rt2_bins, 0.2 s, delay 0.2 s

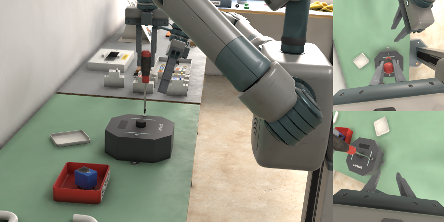R 416 -294 975, 24 33 -91, 15 -94 -31, 58. L 461 -179 1096, -1 0 -100, -100 -7 1, 28. Base. Camera 276 1380 1512, 7 -94 -34, -99 -9 5

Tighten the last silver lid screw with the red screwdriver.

0 128 128 128 128 128 128 140 128 128 128 128 128 213 255 128 128 128
